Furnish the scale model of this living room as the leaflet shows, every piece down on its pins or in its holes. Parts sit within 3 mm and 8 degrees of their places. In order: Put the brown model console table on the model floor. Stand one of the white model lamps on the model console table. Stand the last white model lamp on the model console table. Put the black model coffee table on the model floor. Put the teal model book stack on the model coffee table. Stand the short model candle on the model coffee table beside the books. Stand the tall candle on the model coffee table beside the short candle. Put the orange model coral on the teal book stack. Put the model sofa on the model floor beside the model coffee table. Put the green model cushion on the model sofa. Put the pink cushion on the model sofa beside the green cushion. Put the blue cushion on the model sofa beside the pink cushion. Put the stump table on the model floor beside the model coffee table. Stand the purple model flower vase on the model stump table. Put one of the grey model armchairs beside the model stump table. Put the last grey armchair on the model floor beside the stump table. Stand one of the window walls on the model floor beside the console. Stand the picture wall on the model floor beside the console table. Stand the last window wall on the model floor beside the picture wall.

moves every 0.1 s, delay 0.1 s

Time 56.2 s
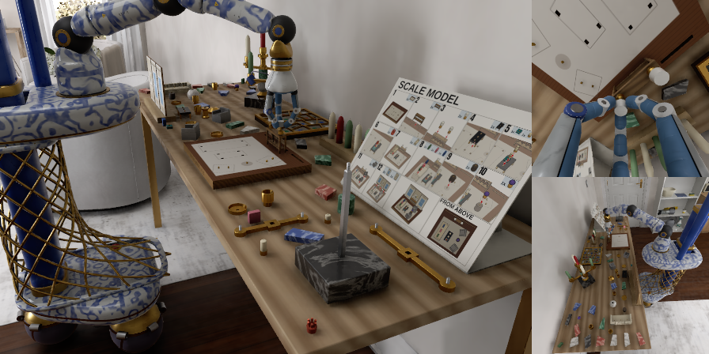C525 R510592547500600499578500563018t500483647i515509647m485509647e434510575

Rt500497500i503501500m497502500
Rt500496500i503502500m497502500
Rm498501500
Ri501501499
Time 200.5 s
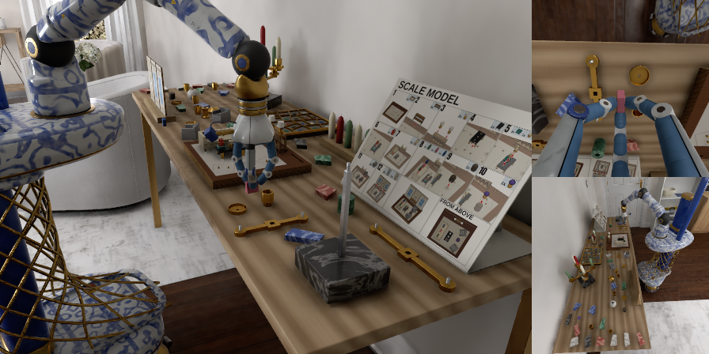C525 R493597462501600499510501600013t500487647i513508647m487507646e428497493

R488484544
R487485546
R487486547501501501500
R487486547
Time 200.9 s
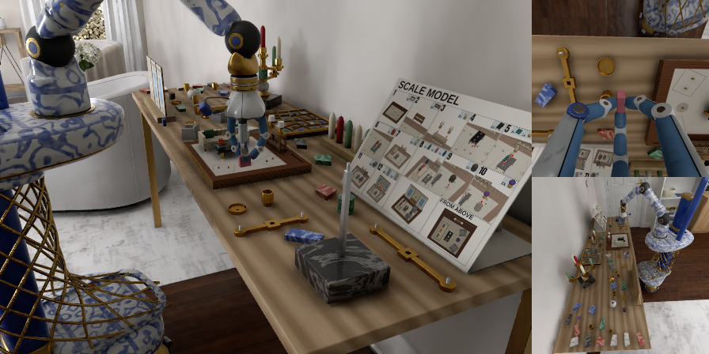C525 R488590482501600499510501600013t500487647i513508647m487507646e424484503

R488486546
R488487546i496496497m504499498
R488489547
R487494547
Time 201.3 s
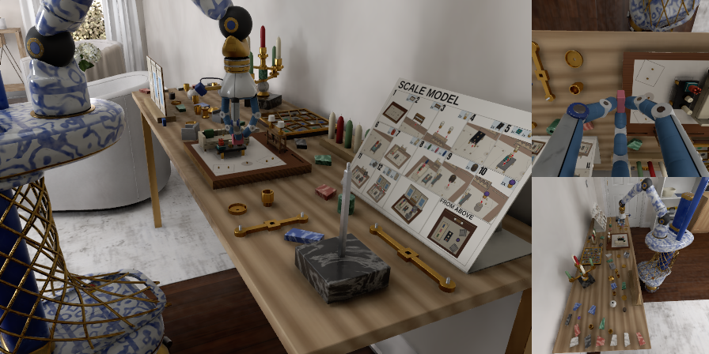C525 R483584503501600500511500599013t500487647i513508647m487508646e418474514

R487498547
R487501548500501500500
R487504548
R487505548
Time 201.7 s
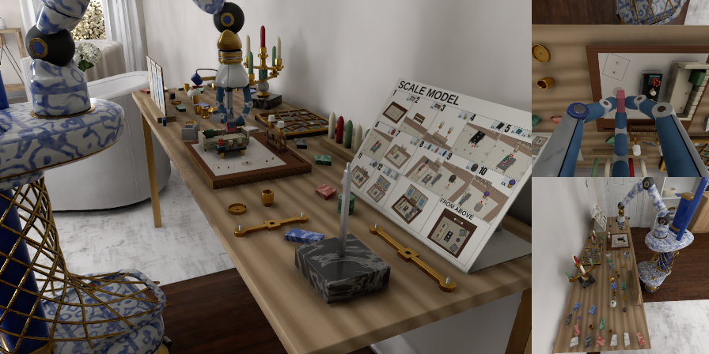C525 R477584524501600499511500599013t500487647i513507646m488508646e414469524

R487505548
R488505548
R487506548m502497499
R488508543
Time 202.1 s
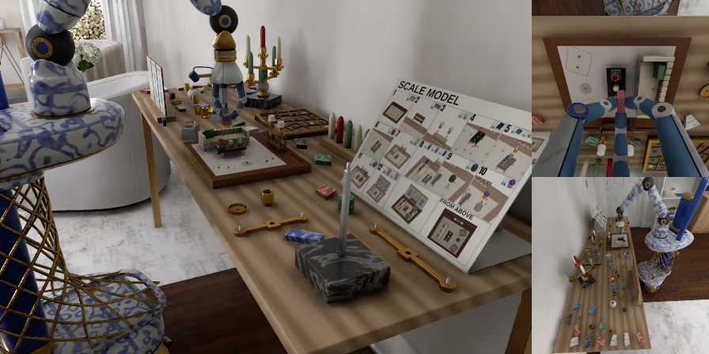C525 R472586546501600500511500599013t500487647i513507646m488508646e413468533

R490510536
R493512527
R496513517501501500500
R498512508
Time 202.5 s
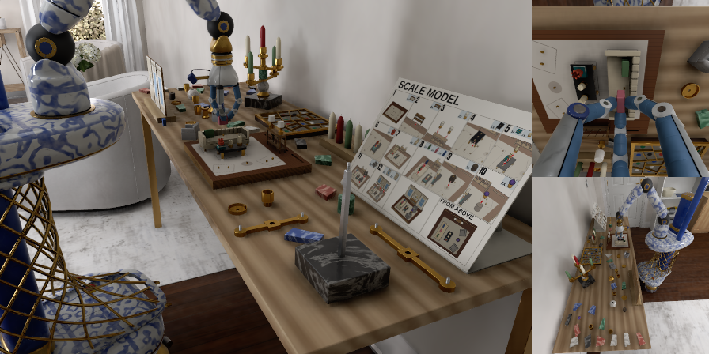C525 R468591561501600500512500599013t500487647i513507646m487507646e414470541

R499508502
R500504500
hold
hold
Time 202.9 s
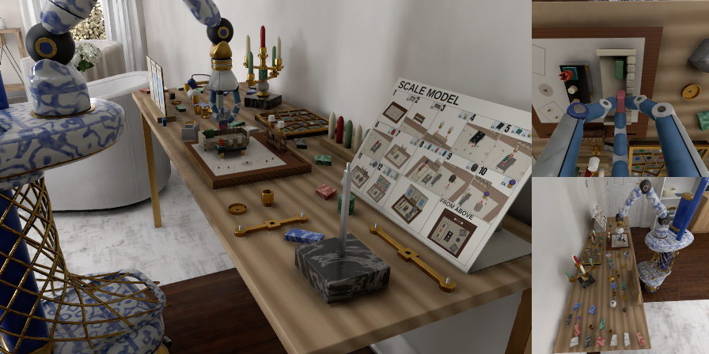C525 R468594562501600500512499599013t500487647i513507646m487507646e416472543

hold
R500502499i496497498m504499498
R500504499
R500506499500499500500
R500508499
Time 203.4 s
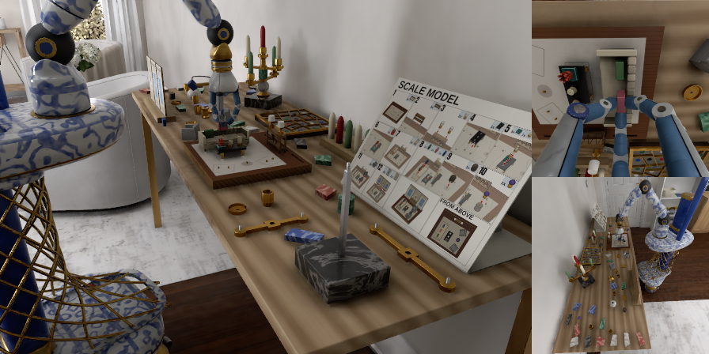C525 R468596562501600500512499599013t500487647i513507646m488508646e416472543

R501508499
R500507499m503498499
R500505500
R500503500
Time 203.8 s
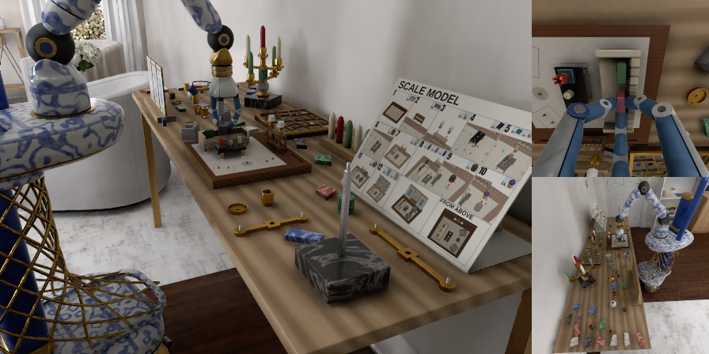C525 R468599562501600500511499599013t500487647i513508646m487508646e418474543

hold
hold
hold
Rt500502499i498498499m502499499
Rt500501500i499500500m501500500
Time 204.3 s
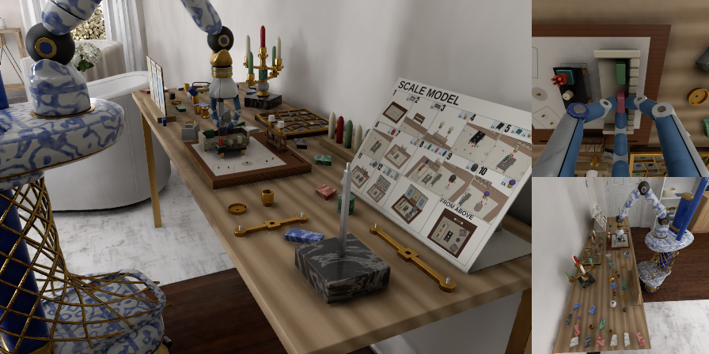C525 R468599562501600501511499599013t500487647i513508646m487508646e419474543

Rt500499500i501501500m499501500
Rt500498500i502501500m498501500
Rt500498500i503501500m498501500
Rt500497500i503502501m497502500
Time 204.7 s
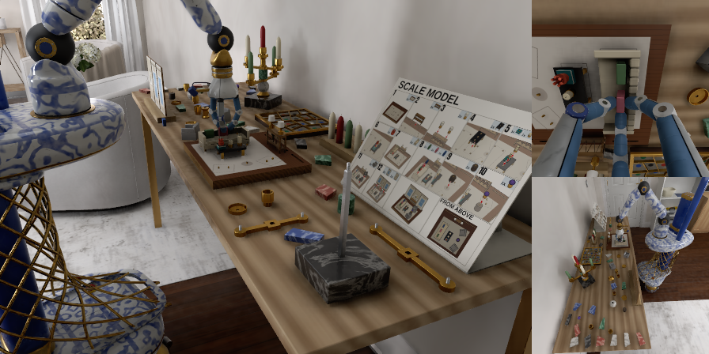C525 R468599562501600501511499599015t500485647i513508646m486509646e419474543

Ri504502501m499501500
hold
Ri504502501
Ri504502501
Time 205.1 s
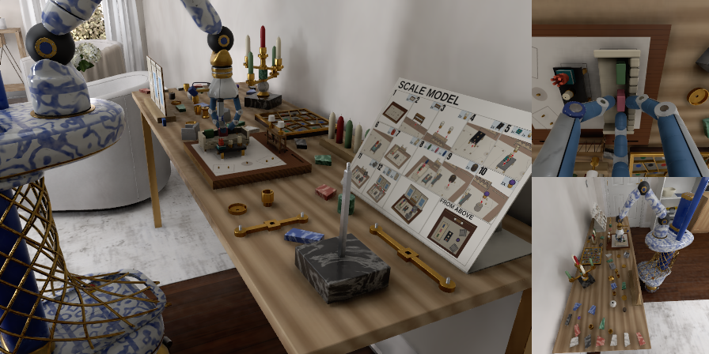C525 R468599562501600501511499599020t500482647i515509646m484510646e419474543

Ri504502501
Ri503502501
Ri503502501
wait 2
R500498500t500496500i505503501m498501500
R500495501i506504501m497501500
R499489502i502501500
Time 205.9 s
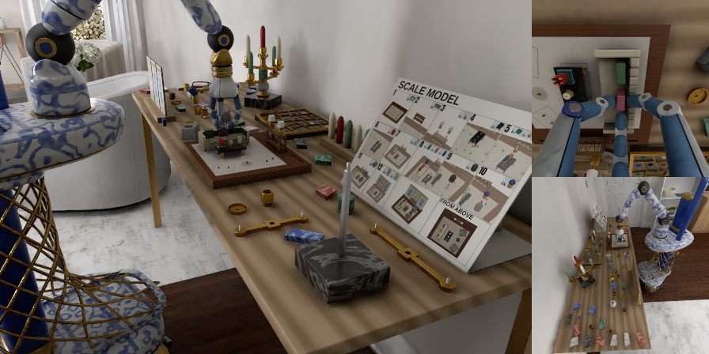C525 R468599562501600501511499599025t500481647i520511646m484510646e418474543

R496484504500499500500i498499500
R490484510500498500500
R483487518500496500500
R476494526500494500500
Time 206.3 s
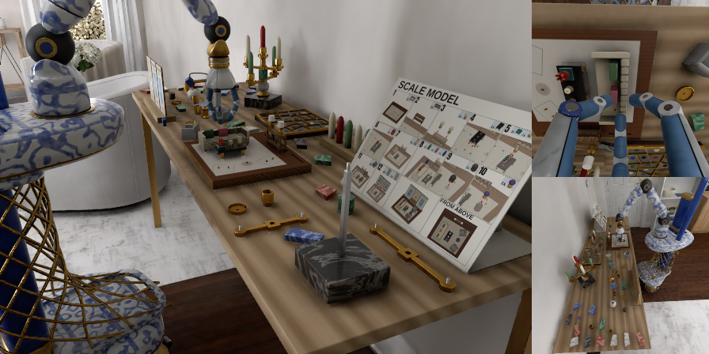C525 R465593565501600501509499600028t500478647i519511647m482511646e414471543

R471500532501493501500
R468504536501493501500
R466506536501492500500
R466506536501492500500
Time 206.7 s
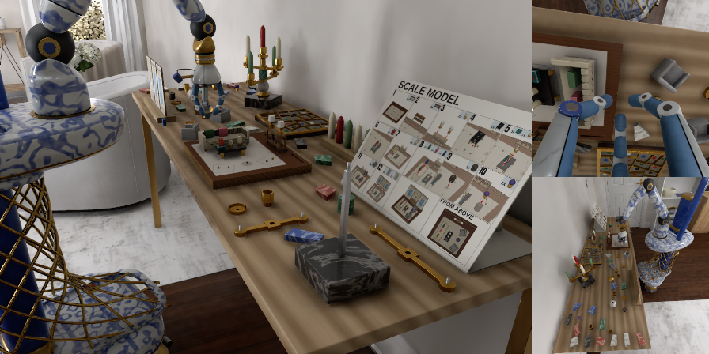C525 R452593580501600502498498600027t500478647i519511647m482511646e409468549

R467505536501492500500
R467505536502492500500
R466506537502492501500
R467506537501492501500
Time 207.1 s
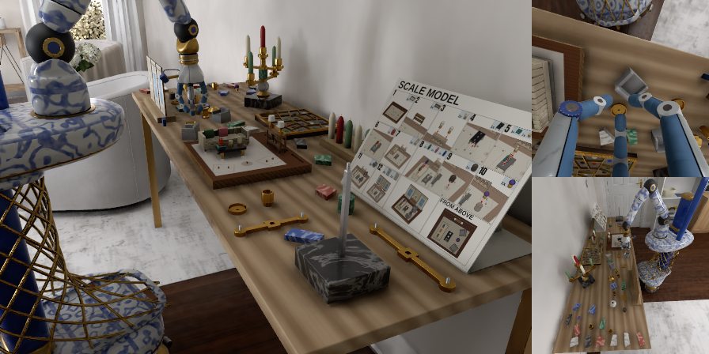C525 R437595597501600503486497599027t500478647i519511647m482511646e404468557

R467506537501492500500
R467505536502493500500
R466505536502493500500
R467506536501492500500e485507524
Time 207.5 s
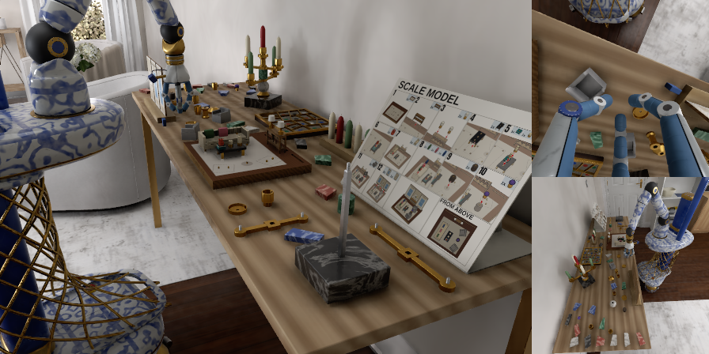C525 R422598614500600505474495597027t500478647i519511647m482511646e400470566

R468506536501492500500
R470505532501493500500
R475504527502494500500
R483503519502496500500
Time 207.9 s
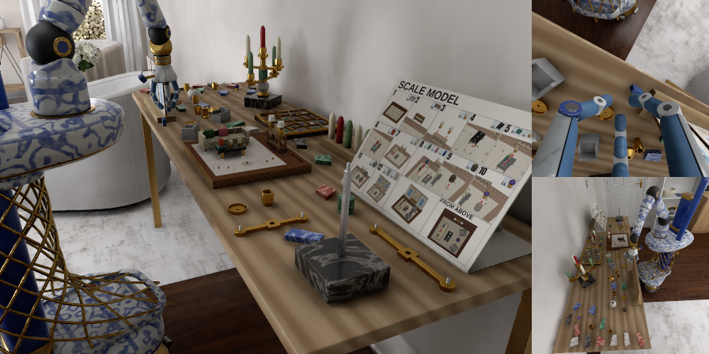C525 R409601629500600506463494593027t500478647i519511647m482511646e394474577

R489502512501497500500
R495500505
R499500501
hold
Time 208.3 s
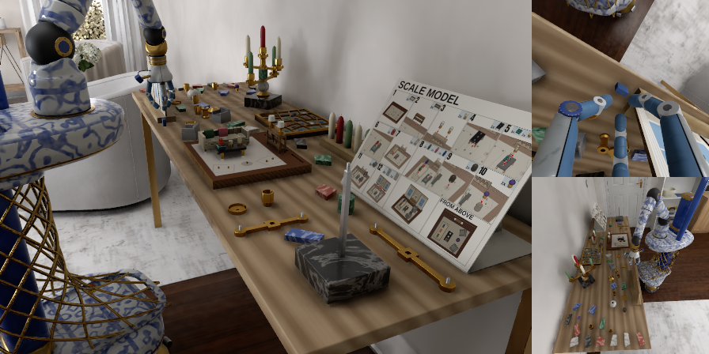C525 R405601634500600507460493591027t500478647i519511647m482511646e392475580

hold
R500507499500502500500
R499515500500503500500
R499521501500503500500
R499524500500504500500
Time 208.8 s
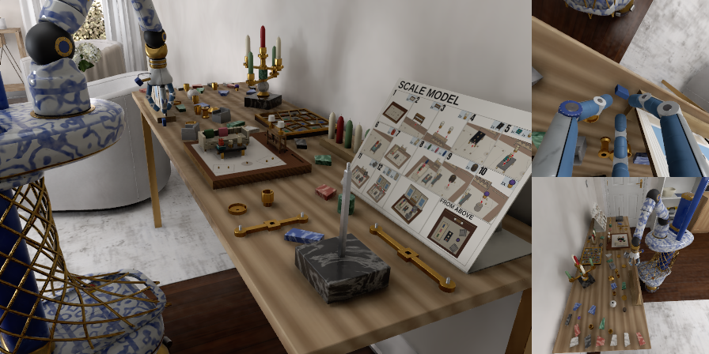C525 R404605634500600507462493592027t500478647i519511647m482511646e393477582

R500520500
R500513500
hold
R500501500
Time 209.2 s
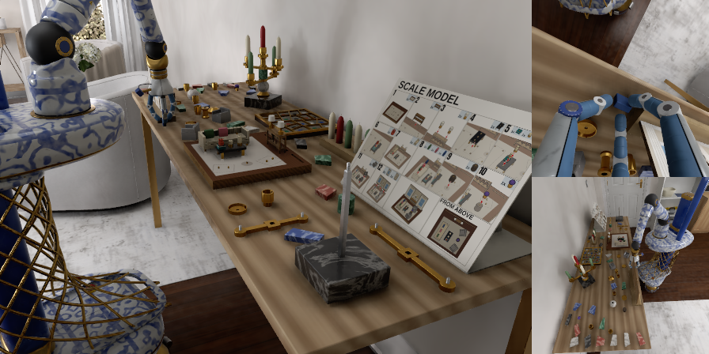C525 R404614634500600507466493594027t500478647i519511647m482511646e394482587

hold
hold
Rt500504500i498498500m502499500
Rt500506500i496497500m504497500
Ri496497500
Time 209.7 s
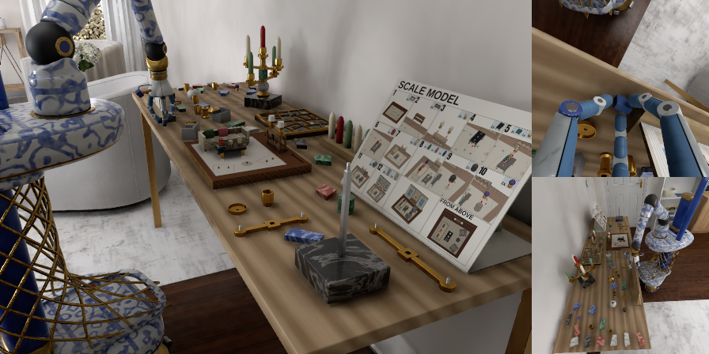C525 R404614634500600507465493594026t500479647i519511647m482511646e394483587

Rt500506500i495498500m504497500
Ri495498500m504498500
Rt500502499i498499499m501499499
Rt500504498i495497498m505497498
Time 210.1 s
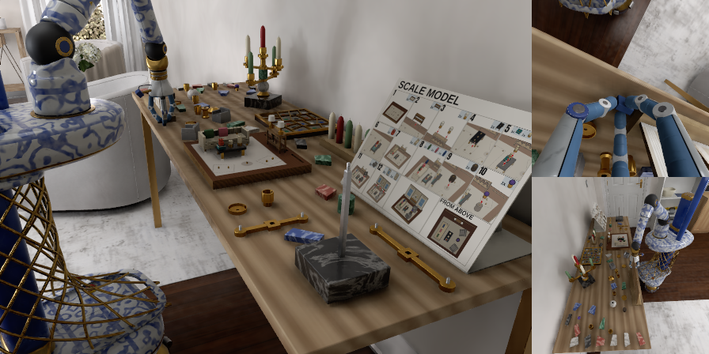C525 R404614634500600507465493594014t500486647i514508647m486508647e394483587

hold
hold
hold
R500497500
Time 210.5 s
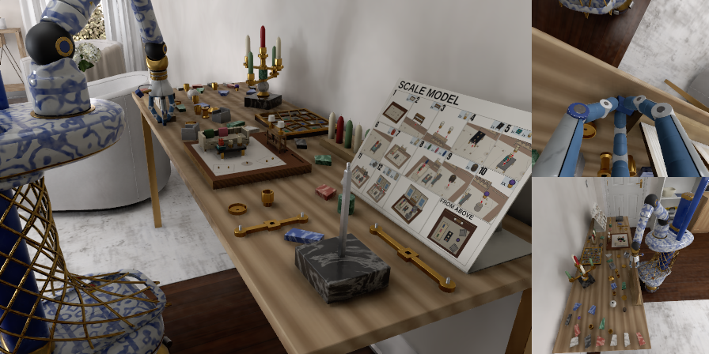C525 R404614634500600507465493594011t500488646i512507646m487507646e394483587

R500493500
R500486500
R499479499
R496473497500498500500
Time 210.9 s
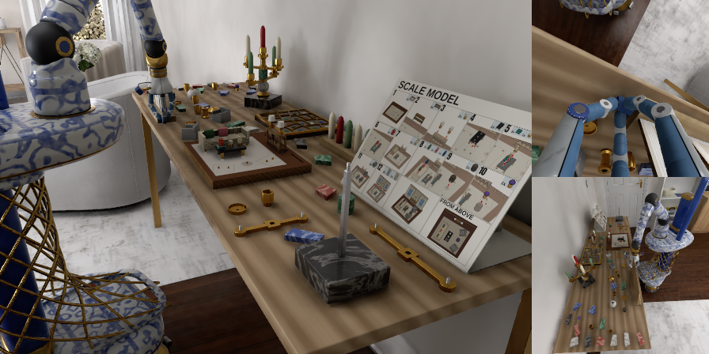C525 R404610634500600507466493594011t500488646i512507646m487507646e393480585

R492469494500495500500
R484471490499492500500
R477476486499488500500
R470479483499485500500
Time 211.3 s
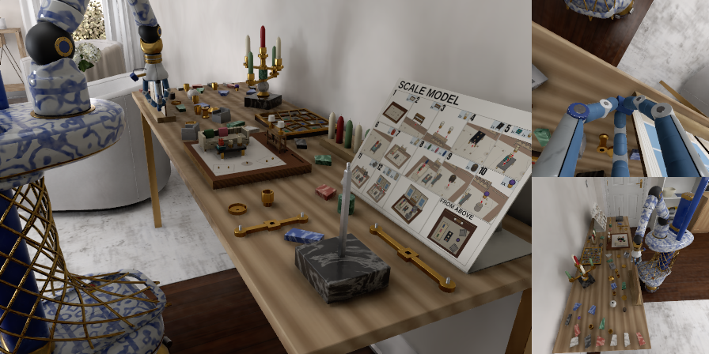C525 R400598631500600507459493591011t500488646i512507646m487507646e389472577

R467482479499483499500
R465484479499482499500
R465483480499482500500
R466483481498482500500
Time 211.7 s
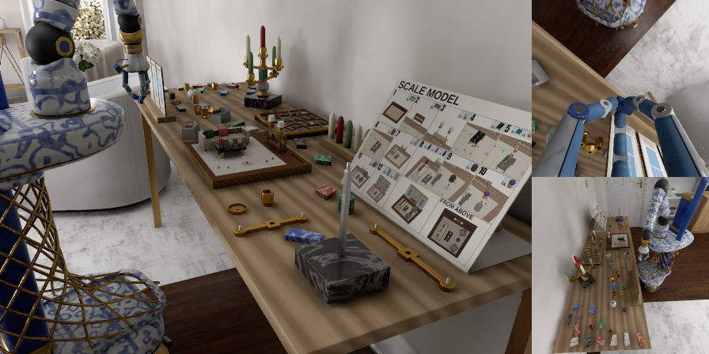C525 R386590623500600507437495578011t500488646i512507646m487507646e382464568

R468484484498482500500
R476484494499483500500
R484483507499483501500
R493484521499482501500
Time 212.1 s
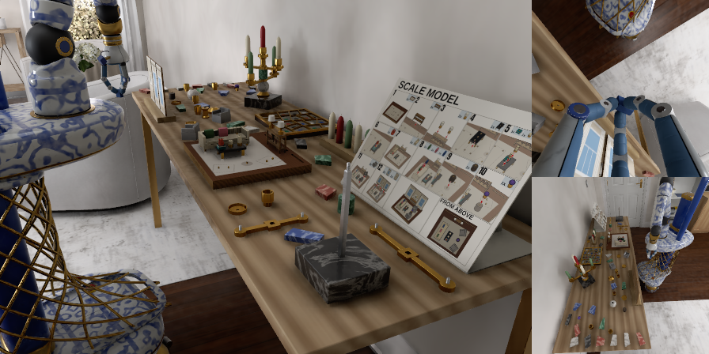C525 R372582617500600505418497558011t500488646i512507646m487507646e375459560

R501484533499482500500
R505484538499482500500
R506483540500482500500
R507483541500483500500
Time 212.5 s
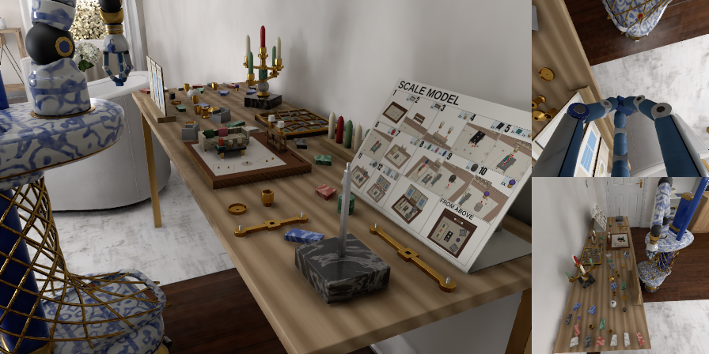C525 R371575630498600503406497533011t500488646i512507646m487507646e378461565

R507484539500483500500
R507486536500484500500
R506488530501487500500
R503491521501491500500
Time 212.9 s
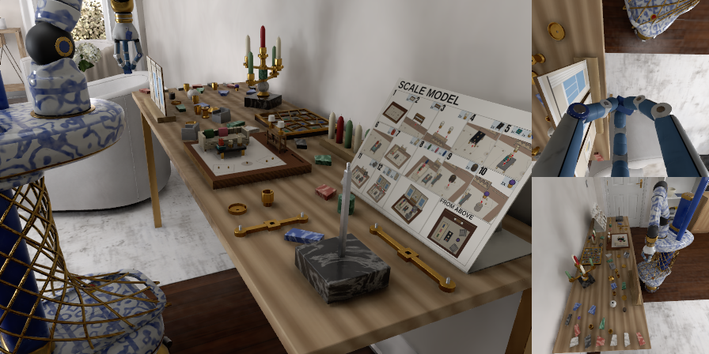C525 R375567647498600501400498507011t500488646i512507646m487507646e384468574

R502494513500494500500
R501497506
hold
R500500500501500500500
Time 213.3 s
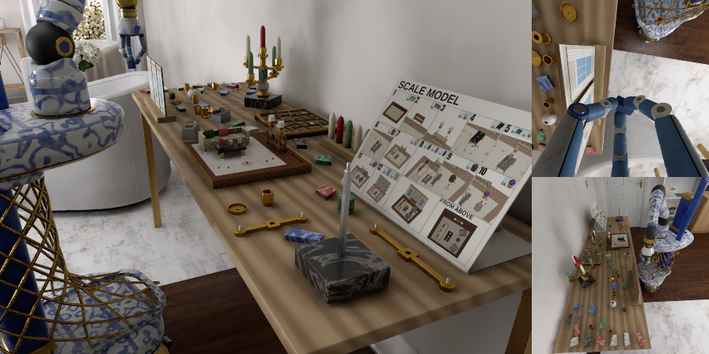C525 R376565654497600501400497497011t500488646i512507646m487507646e385471578

hold
hold
hold
B500496498
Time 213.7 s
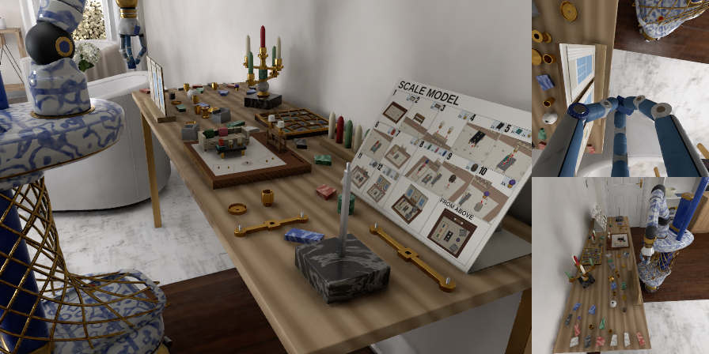C525 R376565654497600502400497497011t500488646i512507646m487507646e385471578

B499489495
B498481491
B498473487
B497466484
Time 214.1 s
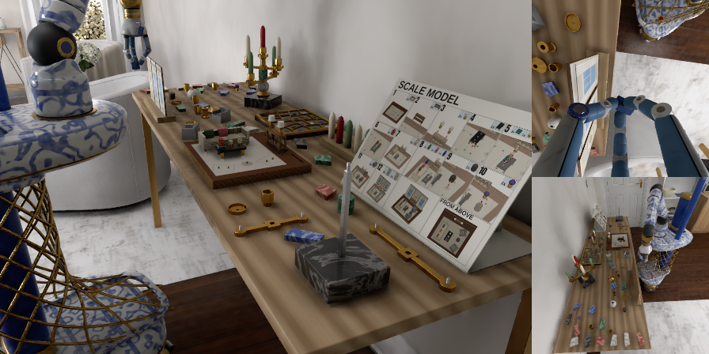C525 R382565649498600502400498499011t500488646i512507646m487507646e389471574

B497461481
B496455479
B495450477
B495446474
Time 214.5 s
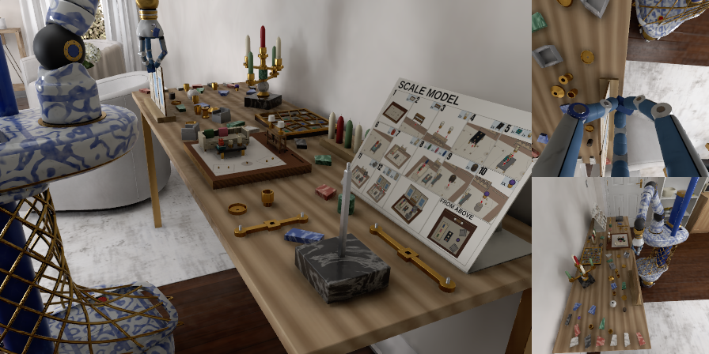C525 R402565632498600502400498505011t500488646i512507646m487507646e402471558

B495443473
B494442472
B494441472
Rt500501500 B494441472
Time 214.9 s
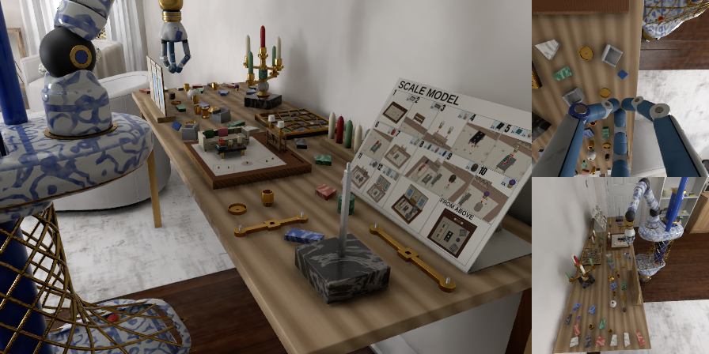C525 R427565606498600502401497514005t500490645i509505645m490505645e421471533

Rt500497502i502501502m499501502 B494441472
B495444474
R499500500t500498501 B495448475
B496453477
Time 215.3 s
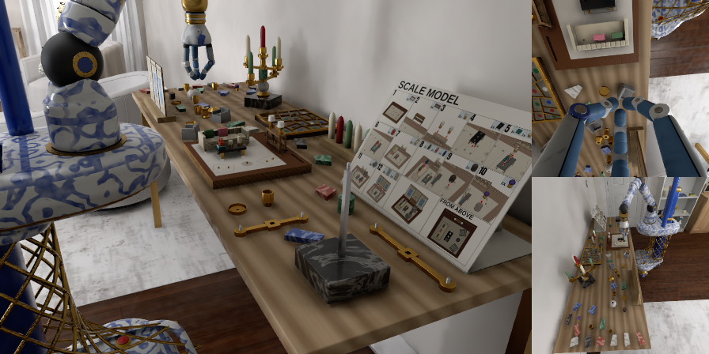C525 R449565578498600503402497522008t500488647i511506647m490506647e437471506

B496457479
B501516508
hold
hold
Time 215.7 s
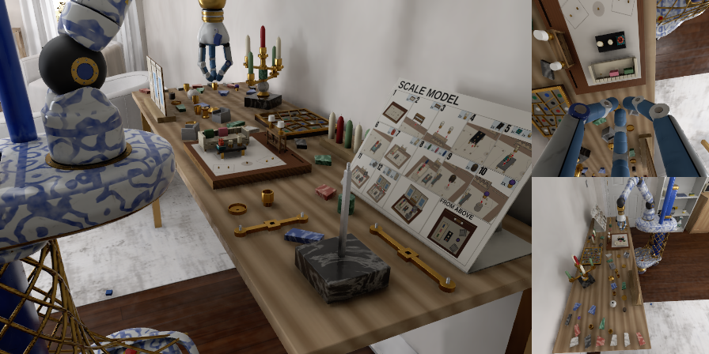C525 R463560562499600506404497528009t500488647i511506647m490506647e448471492

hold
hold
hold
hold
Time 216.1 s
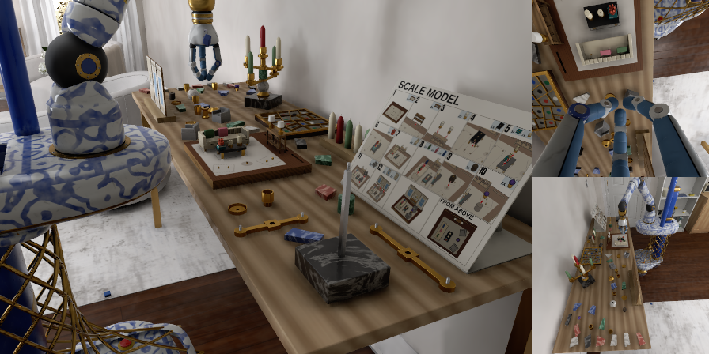C525 R448562574500600503403499525009t500488647i511506647m490506647e438469499

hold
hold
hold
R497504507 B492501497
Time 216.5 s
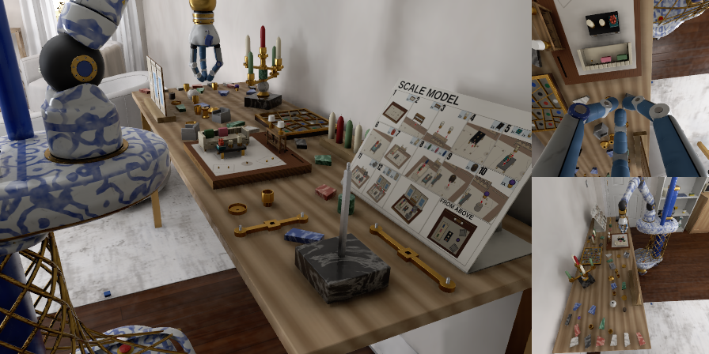C525 R453564573498600503403497523009t500488647i511506647m490506647e441470496

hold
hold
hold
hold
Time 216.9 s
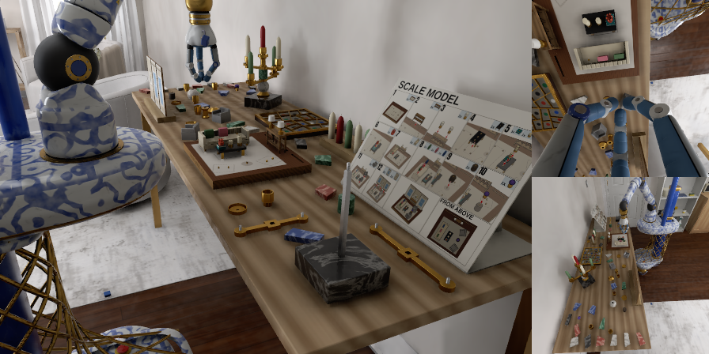C525 R452565571498600502403497524009t500488647i511506647m490506647e440470496

R494499497t500495500i503502500m496502500
R487501498t500490500i508505500m491505500
R476503499t500485500i513508500m487508500
R465503497499500499500t500485500i514508500m486508500
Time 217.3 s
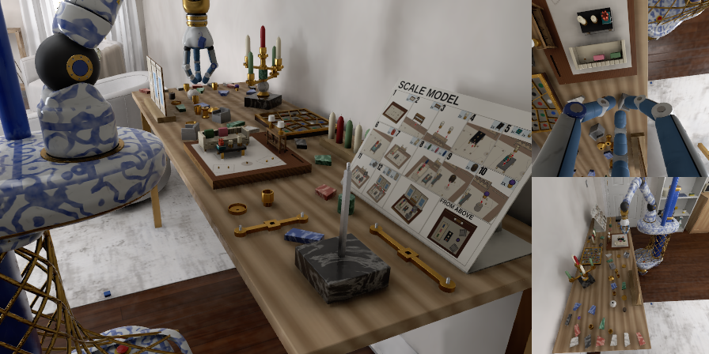C525 R448565571498600502403497524020t500481647i515509647m485509647e439470495

R455505495t500490500
R450506495i505503500
R449505495
R449505495499501500500
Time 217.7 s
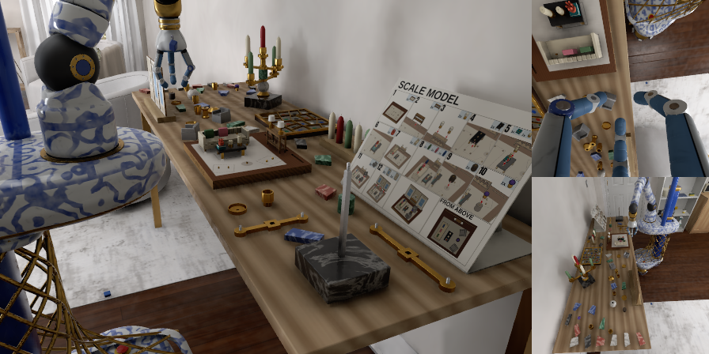C525 R428568569499600502403499524045t500469647i526515647m473515647e431467496

R448506495
R448506495
R450506495500500500500
R453509495
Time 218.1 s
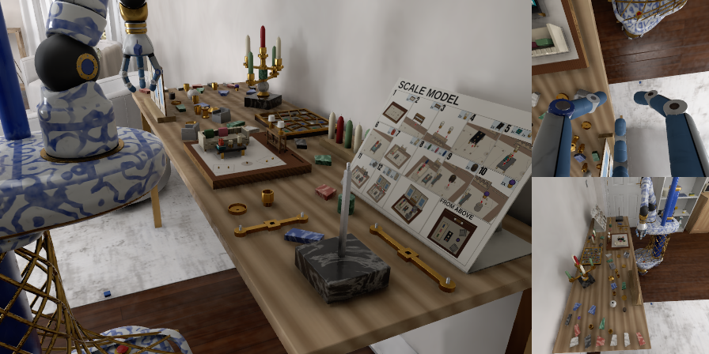C525 R404570567500600501403499525046t500469647i526515647m473515647e423466499

R460517496499499500500
R470525497
R483536499500500500500
R492544499
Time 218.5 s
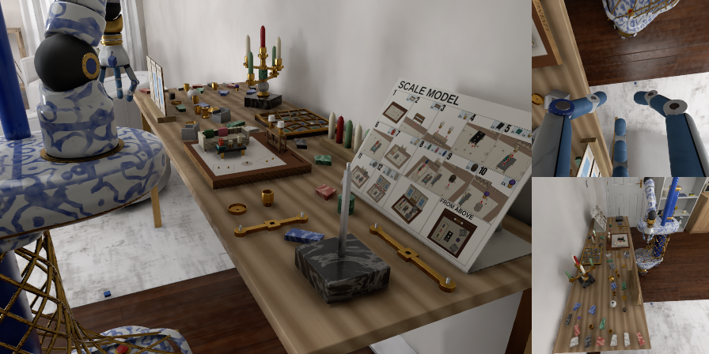C525 R388580566500600500403500525046t500469647i526515647m473516647e416469505

R497549499
R500551500
R501551500
R500552500
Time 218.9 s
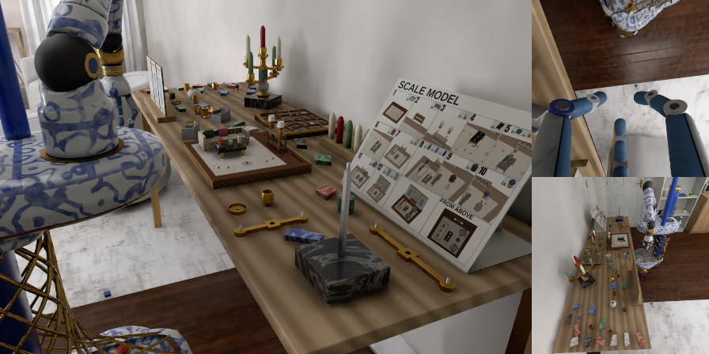C525 R387602566500600500403500525046t500469647i526515647m473516647e415479516

R500551500
R501551500
R501551500
R501551500
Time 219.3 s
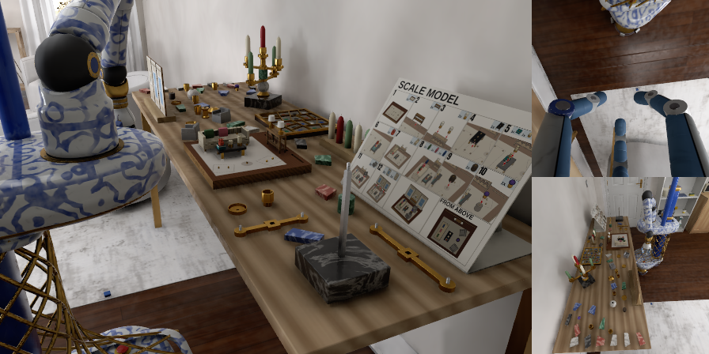C525 R387626566500600500403500525046t500469647i526515647m473516647e411493528

R501551500
R500551500
R500551500
R500552500
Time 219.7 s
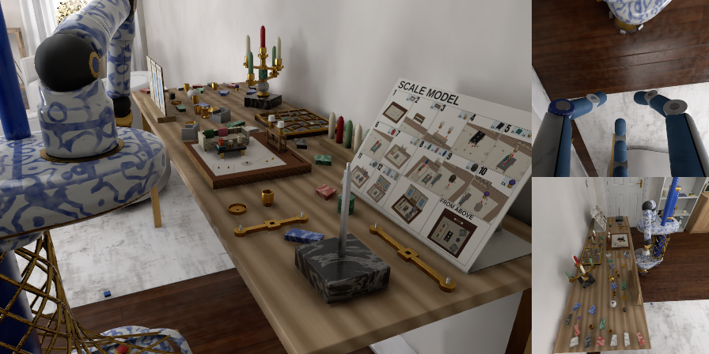C525 R387649566500600499403500525046t500469647i527515647m473516647e407511536

R500551500
R501550500
R501545500
R500538500
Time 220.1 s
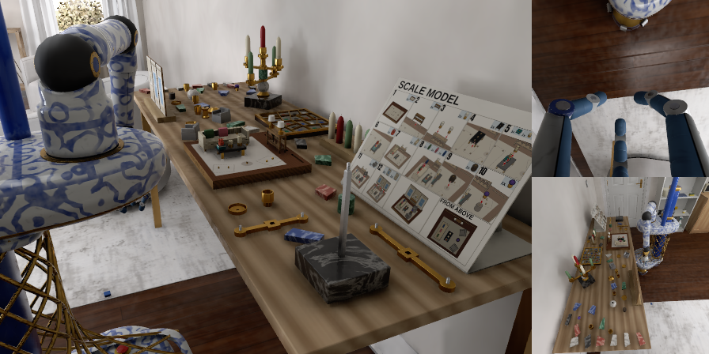C525 R387672566500600499403500525046t500469647i527515647m473516647e404532540

R499527500
R500517500
R500507500
R500501500
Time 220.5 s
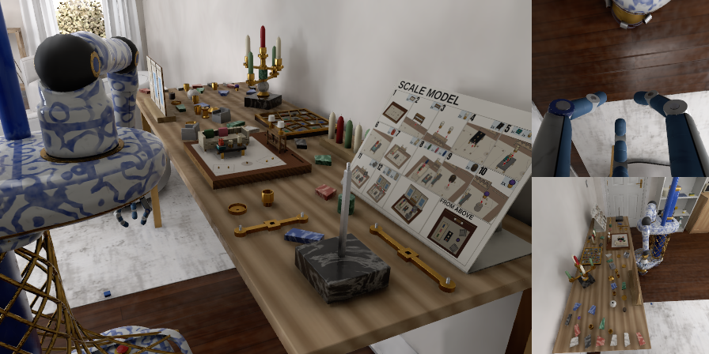C525 R387683566500600500403500525046t500469647i527515647m473516647e403545540

hold
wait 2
B500503500
B500508500
B500515500
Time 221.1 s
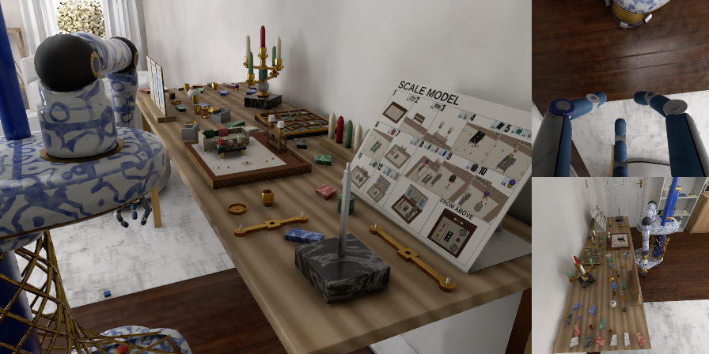C525 R387683566500600500403500525046t500469647i527515647m473516647e402545540

B499521501
B499526501
B499530500
B499533500
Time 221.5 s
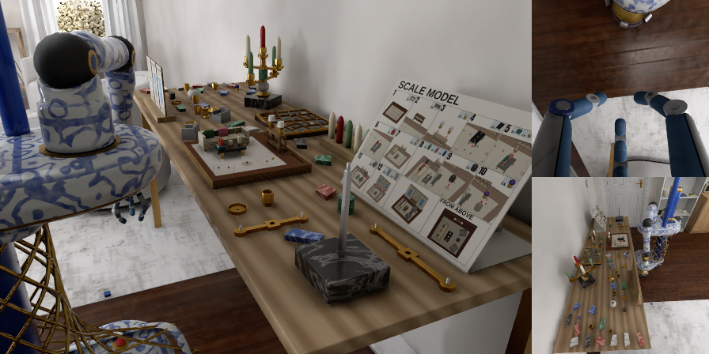C525 R382683574500600500403500525046t500469647i527515647m473516647e398545548

B498537500
R500500500 B498540500
B498542500
B499543501
